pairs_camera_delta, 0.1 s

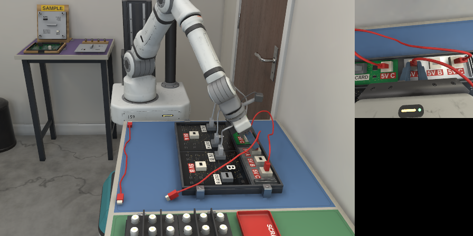R 252 83 1165, 53 75 41, 7 44 -90, 17. Base. Camera 1460, 2 -90 -44

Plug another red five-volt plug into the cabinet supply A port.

position x=+0 y=-2 z=-1 rotation rx=+0.0 ry=+0.0 rz=-0.1 grip=-17 | base forward=+0 left=+0 turn_left=+0.0
